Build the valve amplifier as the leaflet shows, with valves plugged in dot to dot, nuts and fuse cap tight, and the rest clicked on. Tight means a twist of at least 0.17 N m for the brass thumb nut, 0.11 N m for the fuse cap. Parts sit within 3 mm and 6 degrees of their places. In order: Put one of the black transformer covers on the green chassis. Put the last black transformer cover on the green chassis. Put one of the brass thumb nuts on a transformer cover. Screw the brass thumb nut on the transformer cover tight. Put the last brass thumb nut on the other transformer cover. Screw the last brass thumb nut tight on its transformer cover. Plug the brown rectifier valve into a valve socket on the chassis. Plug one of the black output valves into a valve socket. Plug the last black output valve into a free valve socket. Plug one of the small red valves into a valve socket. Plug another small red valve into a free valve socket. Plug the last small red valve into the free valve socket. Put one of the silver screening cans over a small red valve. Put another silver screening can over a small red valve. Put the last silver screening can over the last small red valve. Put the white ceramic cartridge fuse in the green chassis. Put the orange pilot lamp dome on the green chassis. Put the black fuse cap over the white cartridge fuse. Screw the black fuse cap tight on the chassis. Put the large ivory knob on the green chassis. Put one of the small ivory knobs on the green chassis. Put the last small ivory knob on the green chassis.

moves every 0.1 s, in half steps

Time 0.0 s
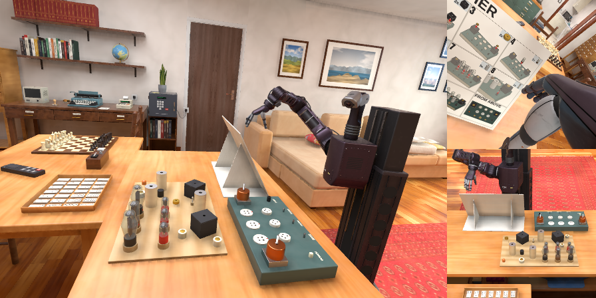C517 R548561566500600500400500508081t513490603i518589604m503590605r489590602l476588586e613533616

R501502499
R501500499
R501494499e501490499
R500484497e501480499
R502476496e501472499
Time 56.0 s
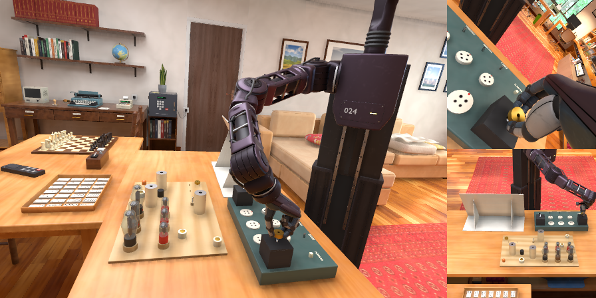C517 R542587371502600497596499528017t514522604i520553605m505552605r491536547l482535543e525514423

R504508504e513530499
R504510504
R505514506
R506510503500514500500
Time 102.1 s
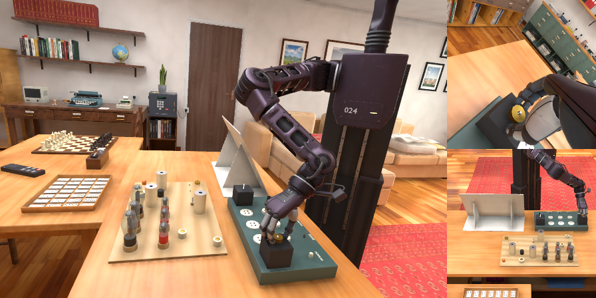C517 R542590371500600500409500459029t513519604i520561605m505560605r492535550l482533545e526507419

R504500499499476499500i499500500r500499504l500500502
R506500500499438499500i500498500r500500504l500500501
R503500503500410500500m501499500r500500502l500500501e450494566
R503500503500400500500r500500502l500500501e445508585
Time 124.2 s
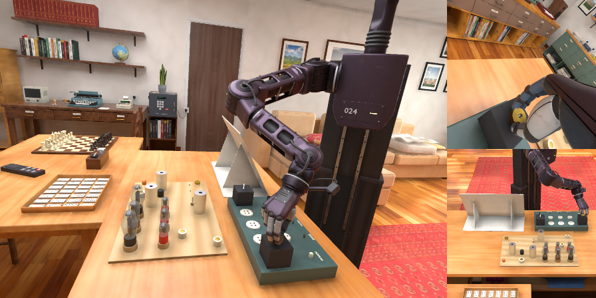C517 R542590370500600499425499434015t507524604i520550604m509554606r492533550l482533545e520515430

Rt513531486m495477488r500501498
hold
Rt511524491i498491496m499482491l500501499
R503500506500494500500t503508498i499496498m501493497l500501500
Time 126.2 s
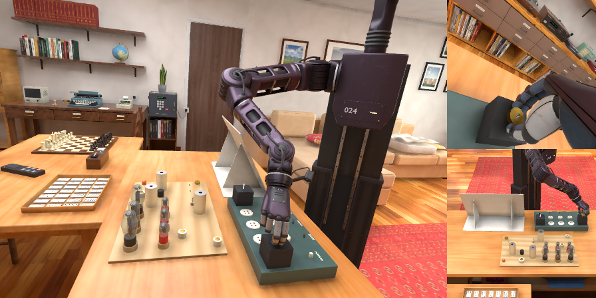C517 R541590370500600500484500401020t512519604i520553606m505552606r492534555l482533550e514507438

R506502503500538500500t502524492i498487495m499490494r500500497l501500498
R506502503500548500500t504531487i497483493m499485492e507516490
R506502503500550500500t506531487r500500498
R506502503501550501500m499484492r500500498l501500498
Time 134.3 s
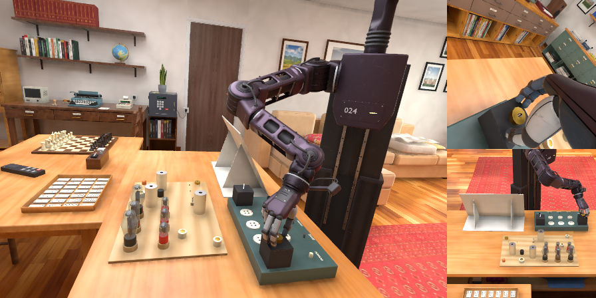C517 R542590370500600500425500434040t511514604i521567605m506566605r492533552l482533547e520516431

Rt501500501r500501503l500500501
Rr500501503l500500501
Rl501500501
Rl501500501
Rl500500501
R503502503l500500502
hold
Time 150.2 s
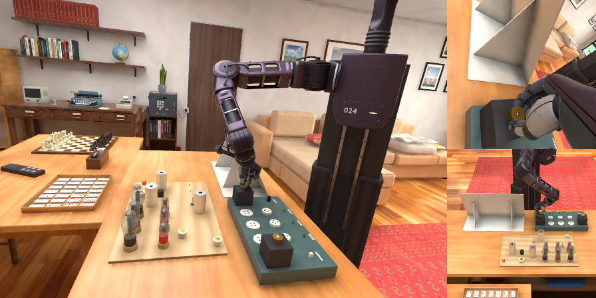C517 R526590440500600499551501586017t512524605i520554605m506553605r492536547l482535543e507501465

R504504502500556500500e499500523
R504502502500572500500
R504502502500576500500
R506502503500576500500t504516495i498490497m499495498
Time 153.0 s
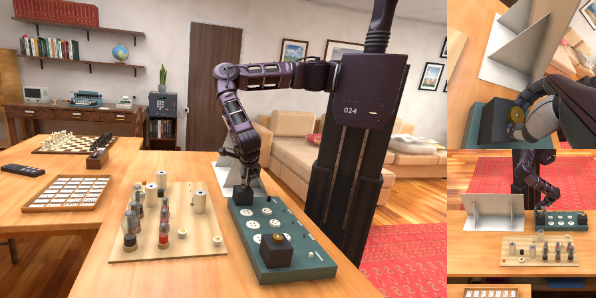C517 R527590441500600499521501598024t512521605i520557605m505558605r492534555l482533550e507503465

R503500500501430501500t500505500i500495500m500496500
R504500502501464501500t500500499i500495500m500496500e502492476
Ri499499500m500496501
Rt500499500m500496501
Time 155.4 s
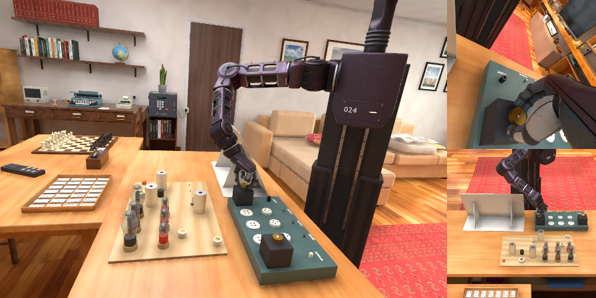C517 R527590441500600500596500473027t511518604i520558606m505557605r492534550l482533546e511501493

R504500502501466501500t501501500m501503500l501500503
R504500502500434500500r500500502l501500503
R504500502500414500500l500500502
R506500500501412501500r500500502e485508426
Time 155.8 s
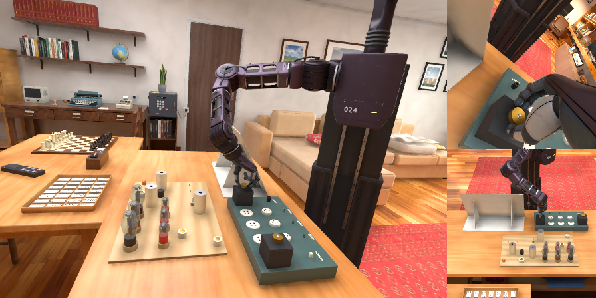C517 R527590441500600499598500518028t512519604i520560605m505560605r492534553l482533549e509502486

R504500502501410501500l500500501
R504500502501410501500r500500502
R506500503501410501500e495504431
R504500502501410501500
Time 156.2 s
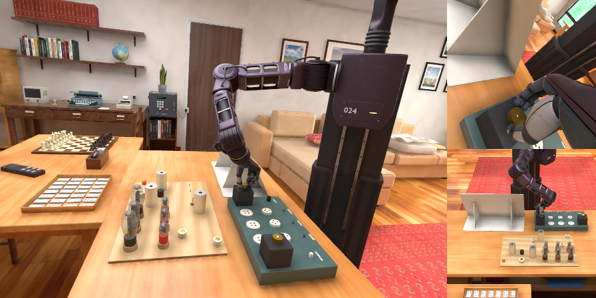C517 R527590441500600499569501572028t512519604i520560605m505560605r492534555l482533550e507503473

R503500500500410500500
R504502502500410500500t501504500i500495500m500495500e500498450
R506500503501412501500e501492449
R504500502501418501500t500504500i500494500m500495500e503486448
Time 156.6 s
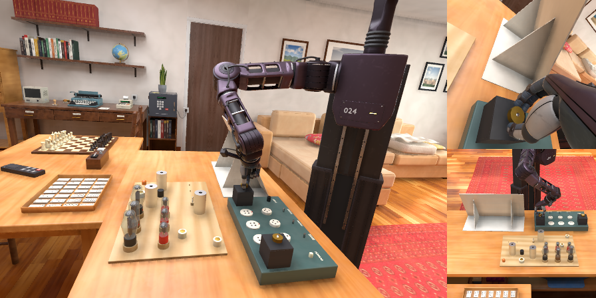C517 R526590441500600499514501599022t513521604i520555606m505555605r492534555l482533550e507502463

R504500502501446501500t500498500i500494500m500495500
Rt500498500i500498500m500495500
Ri500499499m500495500
R503502500500506500500t500501500i500496499m500499499
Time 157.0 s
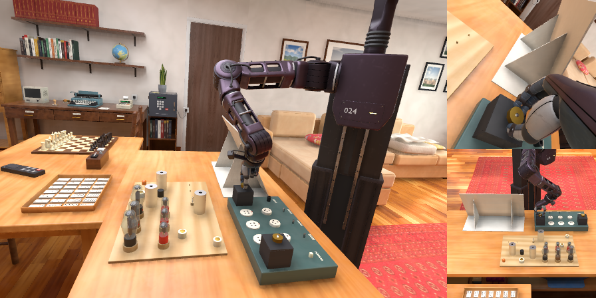C517 R527589441500600500498500600021t513520604i520554606m506551606r492534555l482533550e507501459

R504502499500534500500t501510498i499493498m500497498l500500499
R504502499499566501500t501516496i499490497m499494496r500500498l500500498
R503500500499584501500t502518495i498488496m499491496l501500498e496498540
R503500500500588500500t502514496i498490497m499493497r500500497l501501498
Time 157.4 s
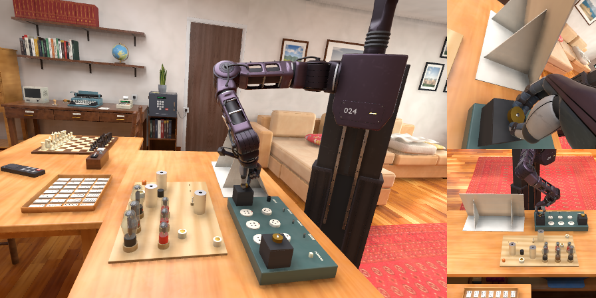C517 R527590441500600500541500591016t511523604i520552605m505551604r492534553l482533548e507501463

R504500502500588500500t504515496i498490497l501501498
R504500502500586500500t505517495i498489497m500492497r500500498l500500498
R504500502500588500500t505519494i498488496m500491496r500500498l500500498
R503500503500586500500t505520493r500500498l500500498
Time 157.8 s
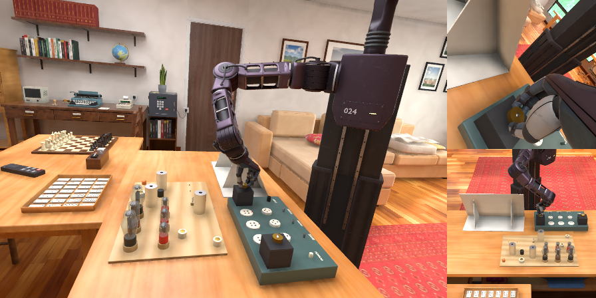C517 R527590440500600500586500551016t511523604i520552606m505550605r492534550l482533545e507502474

R503500503499588501500i498487495r500500498
R504500504499588501500r500501498l500501498
R504500504500588500500
R505500506500582500500t504515496i498491497m500493497
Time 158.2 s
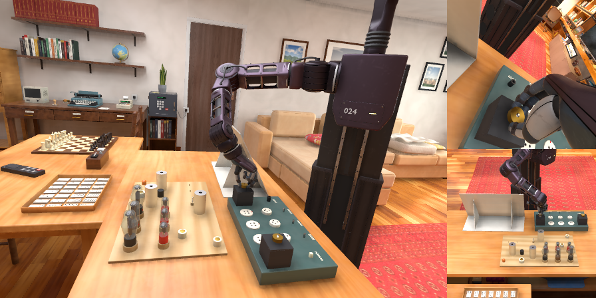C517 R527590440500600500600500493016t511523604i521551606m505550605r492534548l482534543e509502487

R504500504500558500500t502505499i499497499m500498499l500499501
R504500504500528500500t501499500i500501500m500501500r500499501
R504500504500510500500t501497500i500503500m500503500
Rt501495500i500505500m500504500
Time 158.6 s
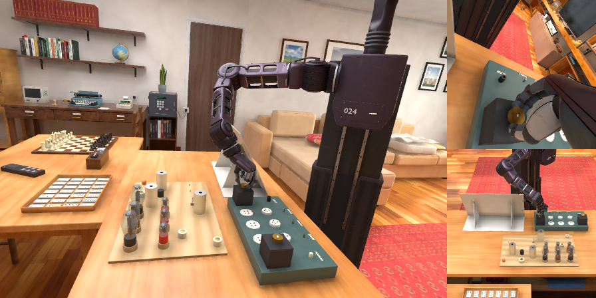C517 R526590440500600500596500472021t511520604i521554606m505554605r492534549l482533544e511501494

Rt502495500i500508499m500507499r500500502l500500501
Rt501499501i499506500m500507500r499501504l500500504
R507500502i499503500m500504500
Rt501502500i499500500r500500503
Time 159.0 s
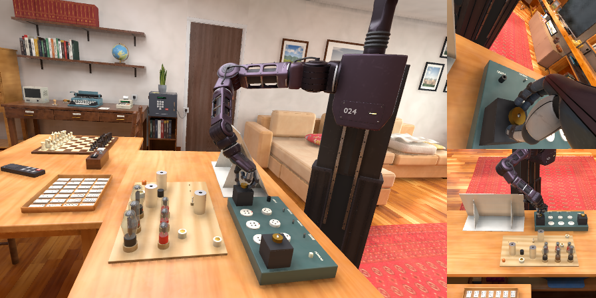C517 R526590441500600500596500472030t512518605i520561605m505560605r492534552l482533547e511501494

Rr500500502l501499502
R507500502r500500502l500500501
Rl500500501
Rl500500501
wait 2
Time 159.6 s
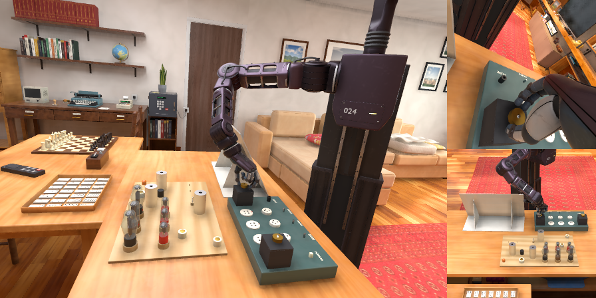C517 R527590440500600500596500473029t512519604i520560605m505560605r492534555l482533550e511501494

R504500502501464501500
R504500502501430501500
R506500500500412500500e481506422
R506500500500410500500
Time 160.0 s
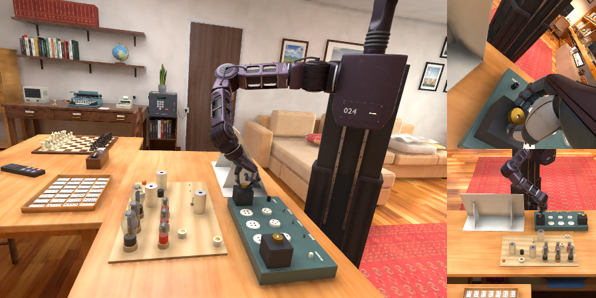C517 R527590440500600499598500518029t513519604i520560605m505560605r492534555l482533550e509502486

R504500502500410500500
R504500502501410501500
R504500502501412501500
R504500502501412501500e498502433
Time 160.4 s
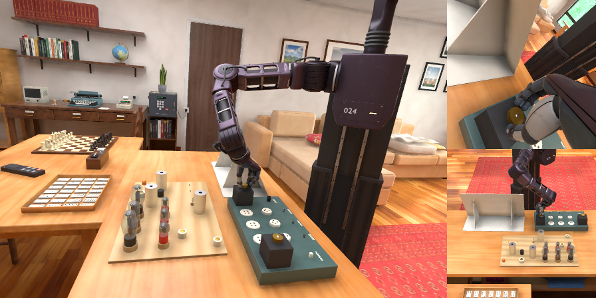C517 R527589441500600499575500566029t513519604i520560605m505560605r492534555l482533550e507503473

R504500502501410501500
R504500502501410501500t500504500i500495500m500496500
R504502502500410500500e501492452
R504502502500418500500t500504500i500495500m500496500e503484448
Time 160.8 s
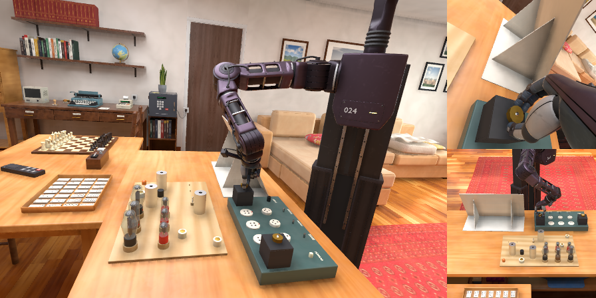C517 R527590441501600499514501599022t513521604i520556605m505557605r492534555l482533550e507502463

R504500502501448501500t500504500i500495500m500496500
R504500502501478501500t500499500i500499500m500496500
Rm500496500
R503502503499506501500i500500499m500496500
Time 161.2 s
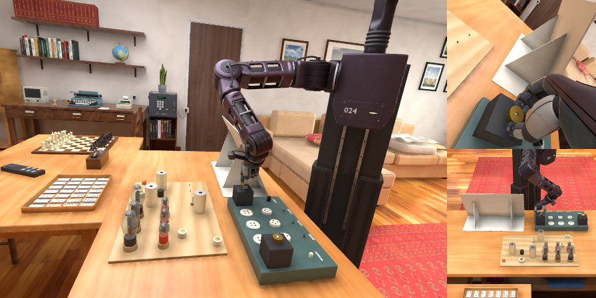C517 R527589441500600500497500600021t513521604i520555606m505553605r492534555l482533550e507501458

R504502502499536501500m500496500
R504500502500566500500t500502500i500499500m501500500
R503500500500584500500t500509498i500496499m500498498r500500499l500500499
R503500500500588500500t501514496i499493498m500495497r500500497l501500498
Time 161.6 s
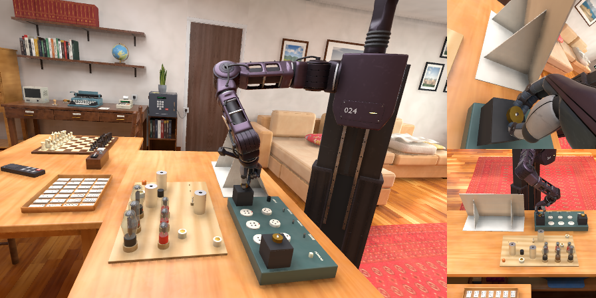C517 R527590440500600500541500591018t511522604i520554605m505552605r492534555l482533549e507501463

R504502502500588500500t503516496i499492498m499493497e499502545
R504500504500588500500t504516496i499492498m499492497l501500498
R504500504499588501500t504519494i499492497m499491496r500500498l501500498
R504500504500588500500t505521493i498491497m500491496r500500498
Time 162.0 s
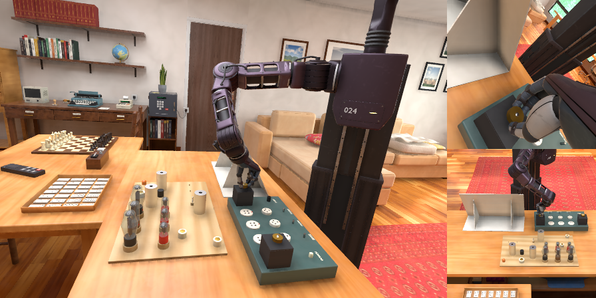C517 R527590440499600500586501551016t511523604i520552604m505550604r492534552l483533547e507502474

R504500504500588500500r500500498l500500498
R505500506500588500500r500500498l500500498
R505500506500588500500r500500498
R507500507500584500500t504516495i499493498m499494497
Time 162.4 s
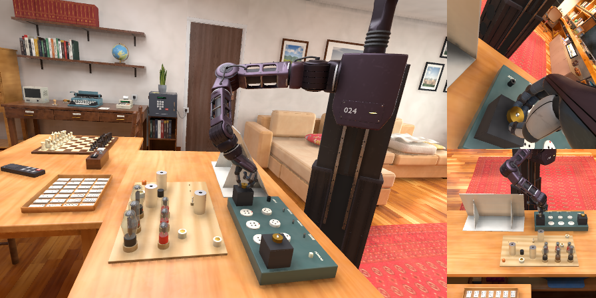C517 R526590440500600500600500493016t511523604i519553605m505550604r492534549l483533545e509501487

R507500507500558500500t502506499i500498499m500498499r500500501
R508500506500530500500t500499500i500501500m500501500l500500501
R507500504t501497500i500503500m501503500
Rt502496500i500505500m500504500
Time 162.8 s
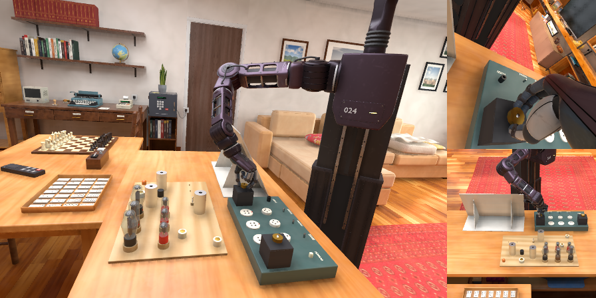C517 R527590440500600500596500473020t509520604i519554605m505552605r492534550l482533545e511501493

R507500504500500500500t502497500i500504500
Ri500502500
Rt501500500i500501500m500504500r500500502l500500501
R504500502501482501500i500501500r500500503l500500502
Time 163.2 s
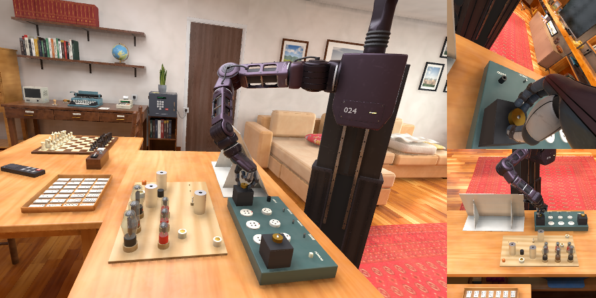C517 R527590441500600500596500473027t511518604i519558605m505556605r492534551l482533546e511501494

R504500502501448501500m500503500l500500503
R504500499500422500500i501501500
R504502499500412500500r500500502e482508420
R504502502501410501500l500500501
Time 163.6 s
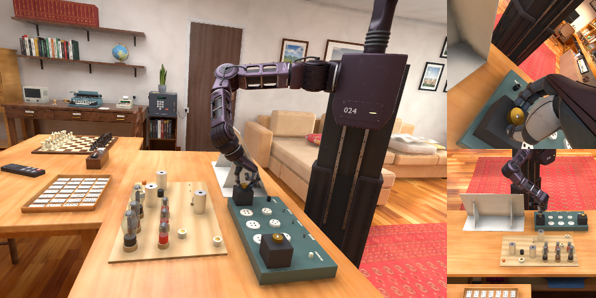C517 R527590440500600499598500517028t512518604i520559605m505559605r492534554l482533549e508502484

R503500503501410501500l500500501
R506500503501410501500
R504500502501410501500
R504500502501412501500e499502438
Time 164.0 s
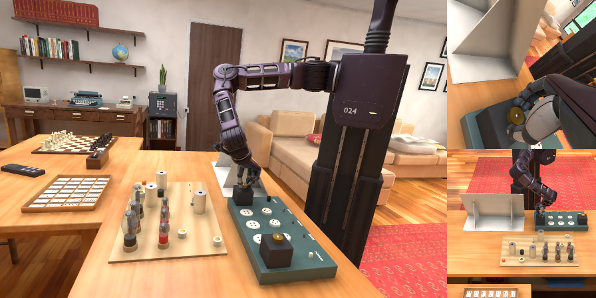C517 R527590441500600499569501572029t512518604i520559605m505559605r492534555l482533550e507503472

R504500502500412500500
R504500502500412500500t501505500i500497500m500496500r500500501e502494446
R504502502501410501500e502486446
R503500500500430503500i500497500m500496500
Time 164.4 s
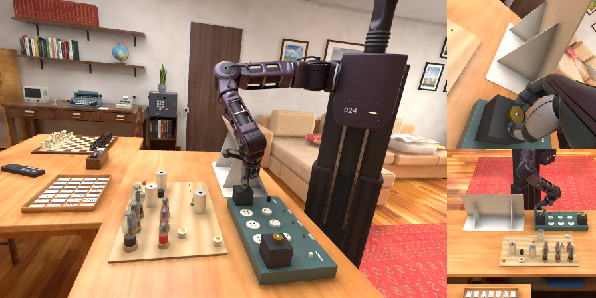C517 R527590441500600499507501600022t513522604i520557605m505556605r492534556l482533550e507502461

R504500502501462501500t500499500i500497500m500496500
R504500502500490500500i500497500m500496500
Ri500497500m500496500
R504502502500520500500i500501500m500496500
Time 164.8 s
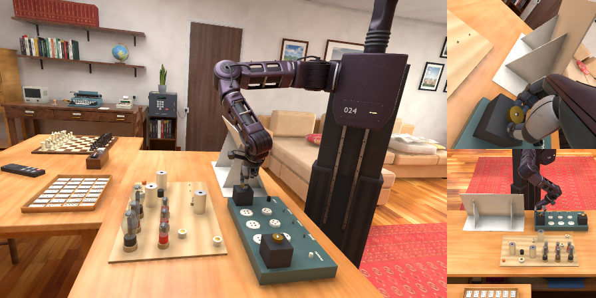C517 R527589441500600500498500600020t513520604i520555605m505552605r492534556l482533550e507501459

R504502502500552500500t500504500i499499500m500499500
R504502502500578500500t501513497i499495499m500496498r500500498l500500499e496496531
R503500500500588500500t502516495i499493498m500494496l501500498
R504500502500588500500t503517495i499493498m500492496r500500497
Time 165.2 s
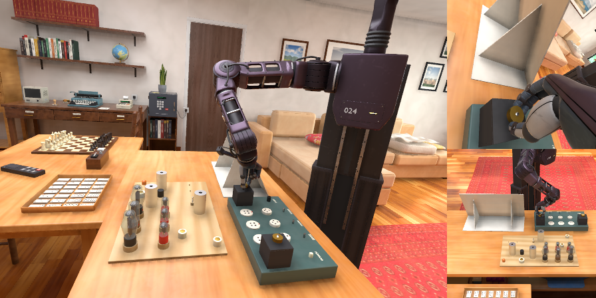C517 R527590440500600500548500588017t511524604i520554605m505551605r492534554l482533548e507501464

R503500503500588500500t504518494i499492497m499491496l501501498
R504500504500588500500t504519494i498491497m499490496r500500498l501500498
R504500504500588500500t504520493m499491496r500500498l500500498
R504500504500588500500r500500498l500500498
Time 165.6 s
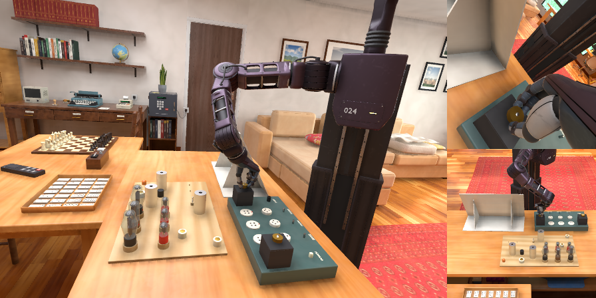C517 R527590440500600500590500544016t511523604i519553605m505550604r492534551l483533546e507502476

R505500506501588501500r500500498l500500498
R505500506501588501500
R507500507500588500500t505520493r500500498l500501499
R507498507500570500500t503510497i500496499m500496498r500500499
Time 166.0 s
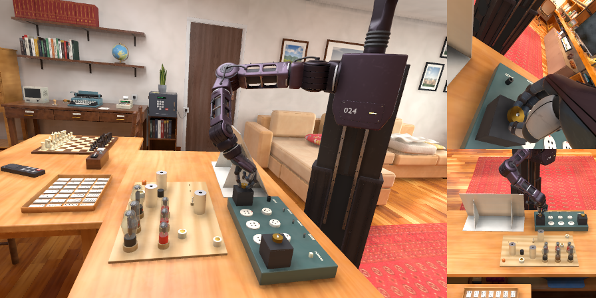C517 R526590440499600500600501493016t511523604i519553605m504550604r492534549l482533544e509501489

R508498506500542500500t501500500i501500500m500499500r500500501l500500501
R507500504500518500500t501498500i500502500m500502500
R507500504t501496500i499504500m500504500
Ri499505500
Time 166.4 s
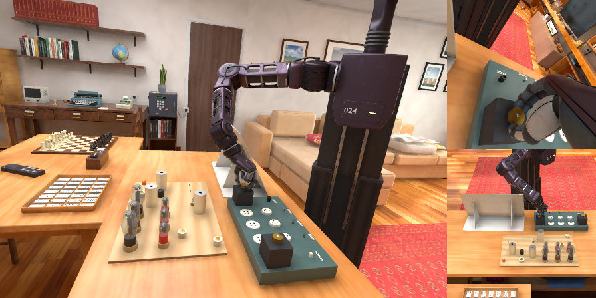C517 R527590440500600500596500473023t510519604i519556605m504554605r492534550l482533545e511501493

Ri500502500
hold
R507500502500494500500t501500500i501501500m500504500r500500502l500500501
R507500502500466500500r500500503l500500503
